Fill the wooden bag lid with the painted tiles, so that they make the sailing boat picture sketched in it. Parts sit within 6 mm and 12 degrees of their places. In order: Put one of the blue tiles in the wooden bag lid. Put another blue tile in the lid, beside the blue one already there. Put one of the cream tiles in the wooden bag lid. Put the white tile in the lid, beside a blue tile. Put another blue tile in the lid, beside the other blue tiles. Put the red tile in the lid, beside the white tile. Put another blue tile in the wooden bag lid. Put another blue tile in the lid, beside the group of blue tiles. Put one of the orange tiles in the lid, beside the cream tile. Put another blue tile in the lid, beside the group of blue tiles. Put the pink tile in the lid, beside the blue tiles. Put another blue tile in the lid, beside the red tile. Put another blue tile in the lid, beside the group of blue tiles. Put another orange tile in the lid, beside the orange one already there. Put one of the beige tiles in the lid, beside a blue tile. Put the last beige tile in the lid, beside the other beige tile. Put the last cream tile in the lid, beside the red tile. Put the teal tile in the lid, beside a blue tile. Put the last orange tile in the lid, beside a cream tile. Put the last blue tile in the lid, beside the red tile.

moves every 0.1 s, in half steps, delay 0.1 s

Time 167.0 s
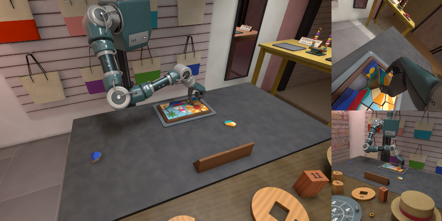C535 R543628462500600500590500544022t515520624i515570626m506544565r490541558l478541552e451593411

R506504513
R501500504500500500500
hold
hold
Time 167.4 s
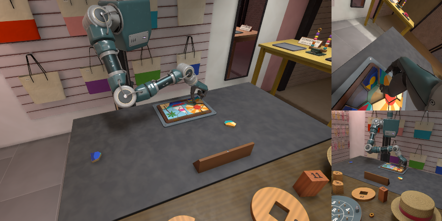C535 R545629464500600500590500543022t515520624i515570626m506544565r490541558l478541552e453594412

hold
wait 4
R500502500
hold
R498502501
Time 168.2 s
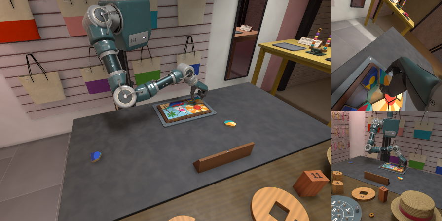C535 R545629464500600500590500543022t515520624i515570626m506544565r490541558l478541552e453594412

hold
hold
R499500504493500492500
R500500506488500483500
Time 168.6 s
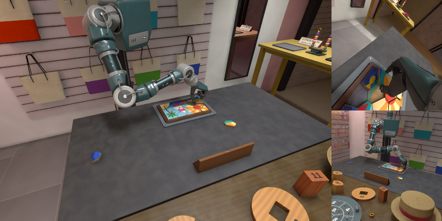C535 R545629464500600500590500543022t515520624i515570626m506544565r490541558l478541552e452594412

R496502508484498478500
R496502508486498477500
R498502507490500484500
R499504504495500491500
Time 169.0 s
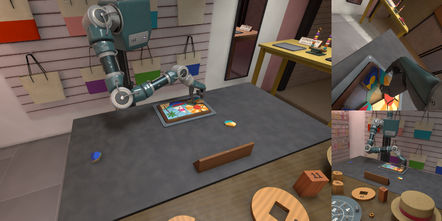C535 R545629464516598489589490544022t515520624i515570626m506544565r490541558l478541552e447596413

R501506502
R501510502
R499508503500502500500
R498504505501504502500
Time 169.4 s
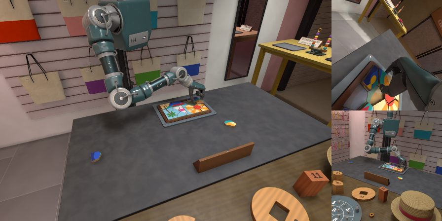C535 R545631464518598488589489544022t515520624i515570626m506544565r490541558l478541552e446597414

R501502502508504512500
R506502498515502520500
R508502497516500522500
R506502498514500516500
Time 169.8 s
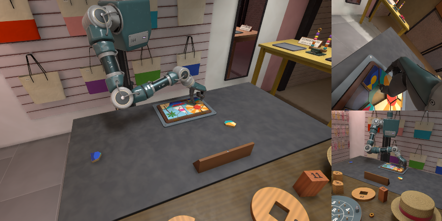C535 R545632464506600496591496542022t515520624i515570626m506544565r490541558l478541552e450595413

R499506498510498505500
R495508498506498494500
R493508498505498490500
R496504501505500490500
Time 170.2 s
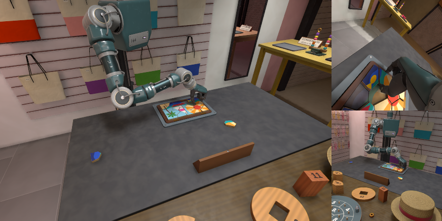C535 R545633464507600503590492542022t515520624i515571626m506544565r490541558l478541552e448595412

hold
R499502503
hold
hold
Rt500503500i500496499
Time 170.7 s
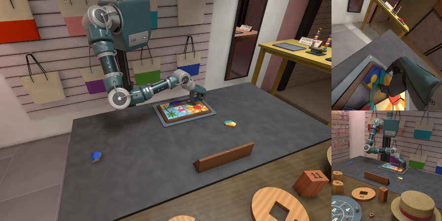C535 R545633464509599504590490542023t515520625i515571626m506544565r490541558l478541552e446596412

Rt500499500i500499500
Ri500501500
R501502502t500499500i500502500
Rt500498500i500503500
Rt500497500i500503500
R501496502t500491500i500511500m500499504r500500502l500499502
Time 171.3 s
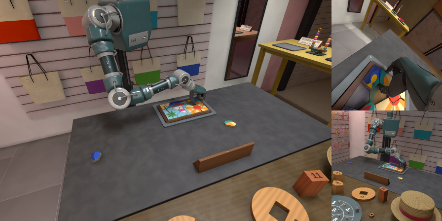C535 R545633464509599504590490542025t515518624i515574626m506544565r490541558l478541552e446596412

R499488503t500483499i500514499m500500506r501498503l500499504
R501472502t500483499i500513499m500500506r500499506l500499503
R504462499499502498500t500493500m500500506l501498503
R516464484500512500500t500500501l501499503
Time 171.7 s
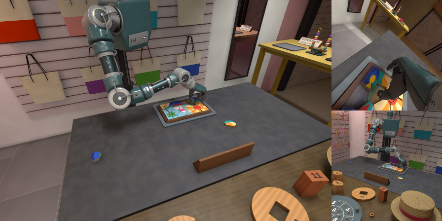C535 R545628463510599504590490542049t515502624i515588625m506544571r490540563l478539556e447595411

R528474465499524503500r500500502
R549482439499538504500t500502500m500500501r500500502
R564486415498552505500l500500502
R574494401498560507500e547490513
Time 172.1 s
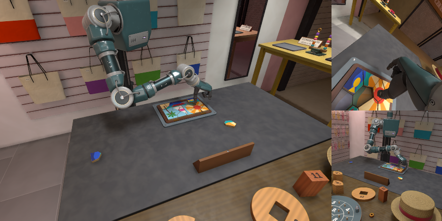C535 R552625453508600502597492523046t515505625i515588625m506544574r490540565l479539558e450595412

R578502395498564507500
R579512392500566506500
R576520395499564504500
R569524404499558504500
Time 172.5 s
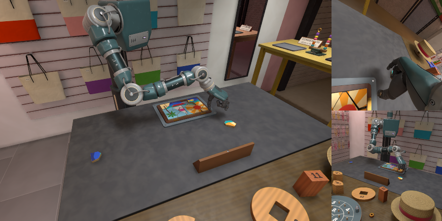C535 R570627429502600500596498472046t515505624i515589625m506544574r490540566l478539559e464591417

R557526421499548504500
R539520446501532502500
R520512472498518501500
R505504490497508499500
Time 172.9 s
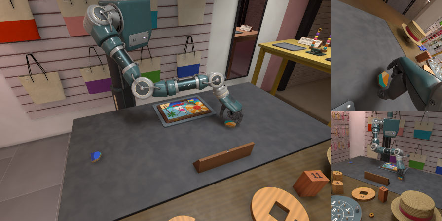C535 R579631416499600500586501449046t515505624i515589625m506544574r490540566l478539559e474587421

R500500500
hold
hold
hold
R501504502t500505500i500493500
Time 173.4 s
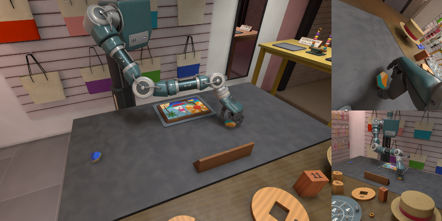C535 R579631416500600500586500448046t515505624i515589625m506544574r490540566l478539559e474587421

R500510500
R500516500
R498520501t500504500i500494500
R499518503t500504500i500495500
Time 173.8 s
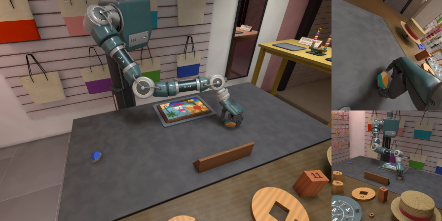C535 R579634415500600500586500448037t515510624i515581625m506544574r490540566l478539559e474587422

R499512503t500504500i500495500
Rt500504500i500495500
Rt500499500i500500501
Rt501503500i501496500
Rt501507499i501493499m500500497r500500497l501501498
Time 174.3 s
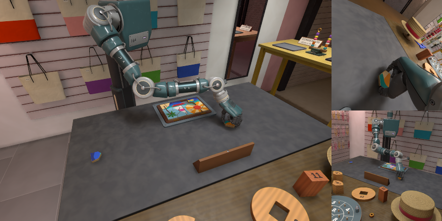C535 R579636415500600500586500448033t515512624i515577625m506544574r490540566l478539559e474588422

R501494502
R499484503t500508499i500493499m500500497r500500497l501501497
R499466503m500500497r500500497l500500497
R496454506t500508500m500500497e501492485
R483458519m500500497r500500497l500500498
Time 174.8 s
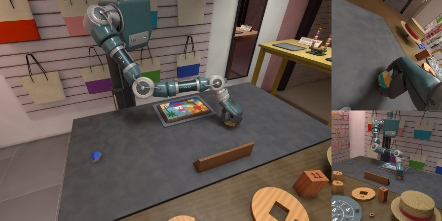C535 R579631416500600500586500448031t515513624i515576625m506544570r490540562l479540556e474587421

R466468537m500500497r500501497l501501498
R439478563500502500500
R419480585500504500500i501492499m500500497r500501498l500501498
R405488598
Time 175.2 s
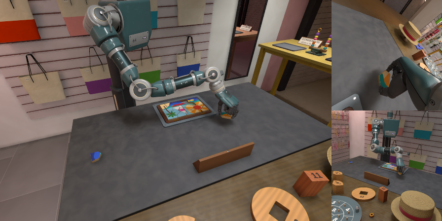C535 R570625425501600500585499447031t515514624i515576625m506544566r490541559l479540554e466593422

R400494604499504503500e440540529
R399508605499504503500m500501499r500501499e440536534
R400516604501504502500e437534539
R410524595501504502500e440532542
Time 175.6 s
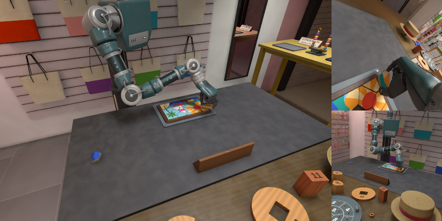C535 R549624445501600499583499445031t515514624i515576625m506544564r490541558l478541552e452601429

R424524579e449524537
R449520554e466516524
R472512531e481508513
R489508512e493502504
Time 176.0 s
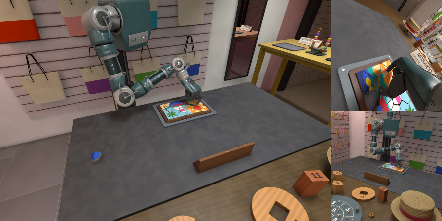C535 R536628459500600500582499443032t515514624i515576625m506545564r490542557l478541552e444605435

hold
hold
hold
hold
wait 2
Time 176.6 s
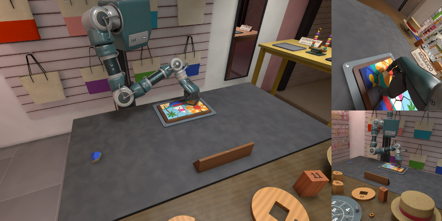C535 R535629460500600500583500444032t515514624i515576625m506545564r490542557l478541552e444605435

R502502499502504499500
R502504499501506497500
R500504500501506497500
R499506503
R501506502
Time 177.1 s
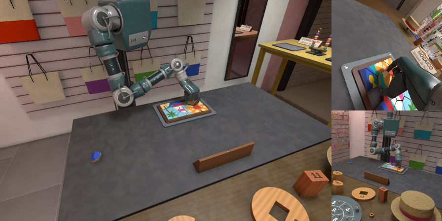C535 R535630459501600501581500441032t515514624i515576625m506545564r490542557l478541552e443605436

R501504502497500499500
R497504503493500492500
R494506506488500485500
R492508507487500481500
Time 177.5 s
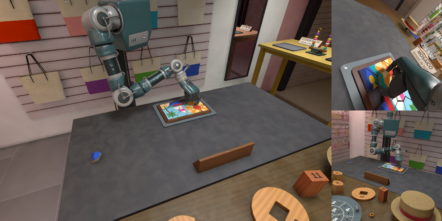C535 R535631459505600498580495441032t515514624i515576625m506545564r490542557l478541552e441606435

R494508506487500481500
R495506504492500488500
hold
hold
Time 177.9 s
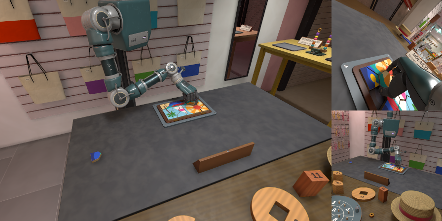C535 R535632460515598491579482441032t515514624i515576625m506545564r490542557l478541552e437606435

R501500502498500501500t500506500i501494500
Rt500502500i500498500
Rt500499500i500501500
Rt500499500i500502500
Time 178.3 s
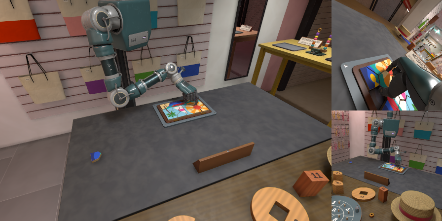C535 R535632460515598490579482442033t515513625i515577625m506545564r490542557l478541552e438606435

Rt500498500i500502500
Rt500498500i500502500
R499496503t500496500i500504500
R499488503t500495500i500503500
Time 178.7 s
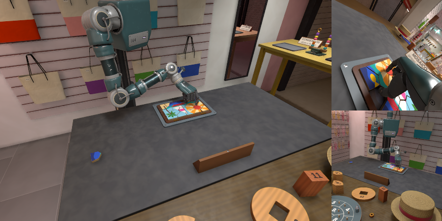C535 R535632460515598490579482442036t515511625i515580625m506545564r490542557l478541552e438606435

R499478503t500498500i500503500m500499503r500500502l500500502
R496470499500496500500t500501500i500502500m500499506r500498503l500499504
R480472484500484500500m500500506r500499506e483492457
R456478464501470502500m500500506l500500503e454484421
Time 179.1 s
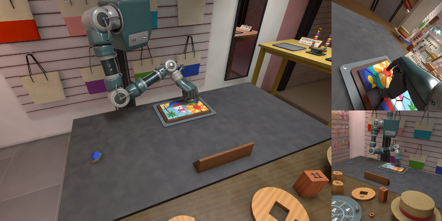C535 R533627458516598491582482445039t515509625i515583625m506544569r490540561l478540556e437606432

R428486438501452504500m500500505r500500504l500500502e411462376
R405486421504436505500e370440367
R391486411502426506500r500500502l500500502e342418379
R386488410502422506500e340394397
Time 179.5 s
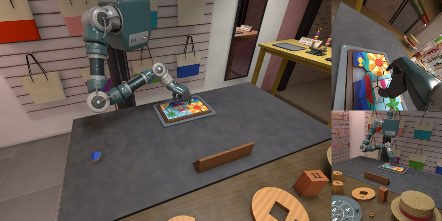C535 R515624443514599498598485483038t515510625i515583625m506544574r490540565l478540558e413595407

R395488416501424504500l501500501e369362391
R405490421501430504500r500500501l501499501e408336388
R415494426499438504500
R423498429499446504500
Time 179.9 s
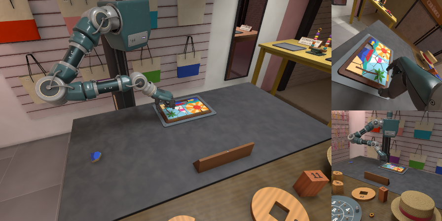C535 R495623427511599504593488534038t515510625i515583625m506544574r490540566l479539559e392564386

R430498437499452504500
R436500444499456504500
R434502444499454503500
R427504441497448503500
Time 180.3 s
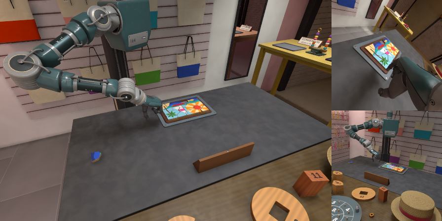C535 R480623414507600506577491563038t515510625i515583625m506544574r490540566l479539560e386546381

R415504432497438503500
R403506421497428503500
R392510413497420503500
R385512406495416504500
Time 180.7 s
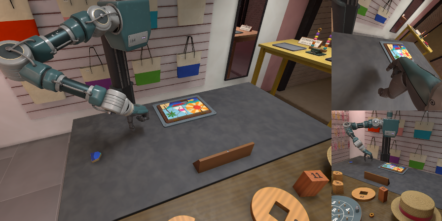C535 R461624397503600505539494592038t515510625i515583625m506544574r490540566l479539560e382539381

R381516406494414502500
R381520406494414502500
R385522411494420502500
R397522421494428502500
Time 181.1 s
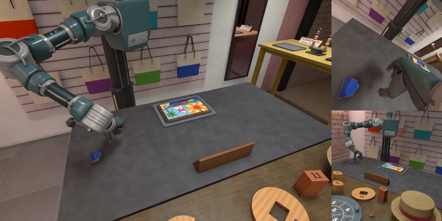C535 R437628377501600502481498598038t515510625i515583625m506544574r490540566l479539560e382538381

R418518439495442504500
R450514464497464503500
R476508485497482503500
R492504496
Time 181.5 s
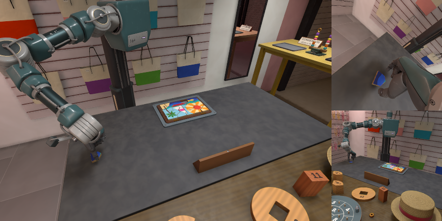C535 R425631368501600501455500589038t515510625i515583625m506544574r490540566l479539560e382538382

R498502501
hold
hold
hold
hold
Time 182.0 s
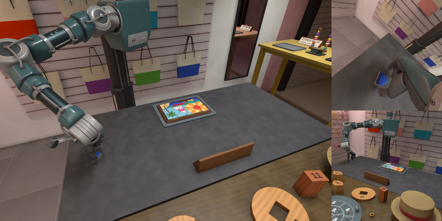C535 R425632367500600500454500589038t515510625i515583625m506544574r490540566l479539560e382539382

hold
R499498504
hold
R499498504
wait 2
R499504503500498500500t500501500i500498500
R498510501t500504500i500495500
R498516501
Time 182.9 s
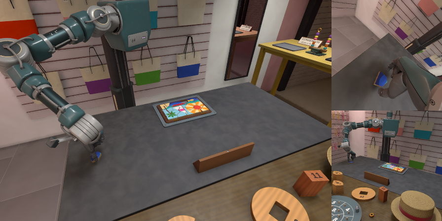C535 R425632368500600500453500588038t515510625i515582625m506544574r490540566l479539560e382539381

R500520500t500504500i500495500
R501518502t500503500i500495500
R501512504t500504500i500495500
Ri500495500
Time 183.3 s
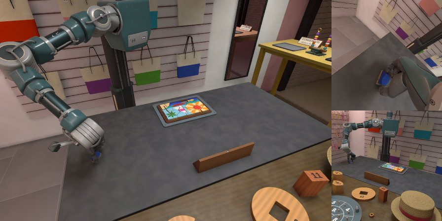C535 R425636367500600500453500588031t515514625i515577625m506544574r490540566l479539560e383541381

R499500503t501504500i500495500
Rt500505500i500495500
Rt500501500i500498500
R501490502t500504499i500496499r500500499
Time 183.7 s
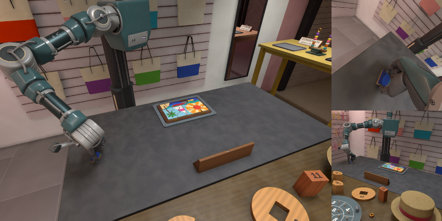C535 R424636367500600500453500588025t515517625i515572626m506544574r490540566l479539560e383542381

R501482502t501506499i501494499m500500497r500500497l500500497
R501466504
R505458509t501508499i501493499m500500497r500500497
R518460521500508500500t500508499m500500497r500500497l501501498
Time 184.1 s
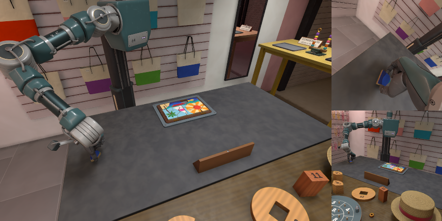C535 R425632367500600500453500588024t515518624i515571625m506544571r490540563l479539557e382538382

R537472540500518500500i500493499m500500497l501501498
R565480566500532500500m500500497r500500497l501501498
R588482588500542500500m500500497r500500497l500500498
R601484603499548498500i501492498m500500497l500500498
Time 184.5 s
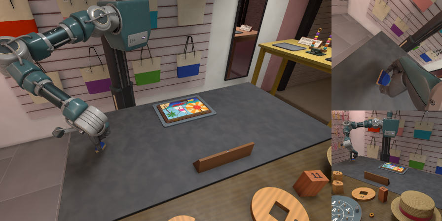C535 R434626377500600500468500595024t515518624i515571626m506544568r490540560l479540555e382538381

R604486606499552498500e515516495
R605488608502554499500m500501498r499501499l500501499e519522493
R607490607502552499500
R607494607501552497500
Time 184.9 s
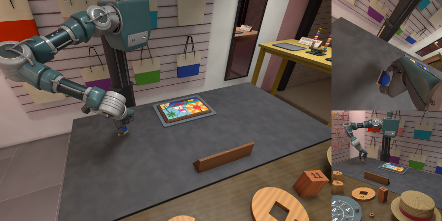C535 R456623398499600500504500600024t515518624i515571625m506544565r490541558l479541553e386544380

R607496607499552498500i501493499r500501499l500500499
R605500608499552498500
R605502608499552498500
R604504606501552497500
